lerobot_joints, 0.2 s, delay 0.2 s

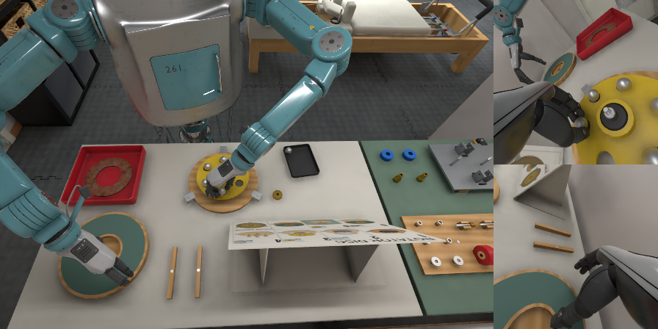R joints 70 61 -76 88 79 -51 -3, 536 -335 88, -9 -5 -99, 87 49 -10, 89, tips 15 -5 124, 21 99 126, 4 99 125. L joints 92 20 -115 92 101 -28 -24, 434 -19 59, 0 0 -100, -7 100 0, 18, tips 15 -29 124, 24 -62 125, 6 -63 125. Torso joints 348. Base. Camera 789 -115 736, -50 25 -83, 40 92 3
{"right_j1.pos": 70.0, "right_j2.pos": 60.5, "right_j3.pos": -75.7, "right_j4.pos": 88.4, "right_j5.pos": 79.3, "right_j6.pos": -50.6, "right_j7.pos": -2.6, "right_grip.pos": 93, "right_thumb_x.pos": 15.1, "right_thumb_y.pos": -5.2, "right_thumb_z.pos": 124.4, "right_index_x.pos": 21.1, "right_index_y.pos": 99.1, "right_index_z.pos": 125.7, "right_middle_x.pos": 4.1, "right_middle_y.pos": 98.7, "right_middle_z.pos": 125.1, "left_j1.pos": 92.4, "left_j2.pos": 19.7, "left_j3.pos": -115.5, "left_j4.pos": 92.2, "left_j5.pos": 101.2, "left_j6.pos": -27.9, "left_j7.pos": -23.5, "left_grip.pos": 19, "left_thumb_x.pos": 15.5, "left_thumb_y.pos": -29.3, "left_thumb_z.pos": 124.1, "left_index_x.pos": 24.2, "left_index_y.pos": -61.9, "left_index_z.pos": 125.3, "left_middle_x.pos": 6.3, "left_middle_y.pos": -63.3, "left_middle_z.pos": 125.4, "t1.pos": 348.0, "forward.pos": 0.0, "left.pos": 0.0, "turn_left.pos": 0.0}

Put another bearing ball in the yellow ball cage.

{"right_j1.pos": 70.0, "right_j2.pos": 60.5, "right_j3.pos": -75.7, "right_j4.pos": 88.4, "right_j5.pos": 79.2, "right_j6.pos": -50.5, "right_j7.pos": -2.6, "right_grip.pos": 93, "right_thumb_x.pos": 15.2, "right_thumb_y.pos": -5.1, "right_thumb_z.pos": 124.5, "right_index_x.pos": 21.1, "right_index_y.pos": 99.0, "right_index_z.pos": 125.7, "right_middle_x.pos": 4.1, "right_middle_y.pos": 99.1, "right_middle_z.pos": 125.9, "left_j1.pos": 103.4, "left_j2.pos": 26.2, "left_j3.pos": -121.0, "left_j4.pos": 106.3, "left_j5.pos": 84.2, "left_j6.pos": -24.5, "left_j7.pos": 7.4, "left_grip.pos": 31, "left_thumb_x.pos": 15.4, "left_thumb_y.pos": -23.1, "left_thumb_z.pos": 124.1, "left_index_x.pos": 23.9, "left_index_y.pos": -69.7, "left_index_z.pos": 125.4, "left_middle_x.pos": 6.5, "left_middle_y.pos": -69.9, "left_middle_z.pos": 125.3, "t1.pos": 348.6, "forward.pos": 0.0, "left.pos": 0.1, "turn_left.pos": 0.0}
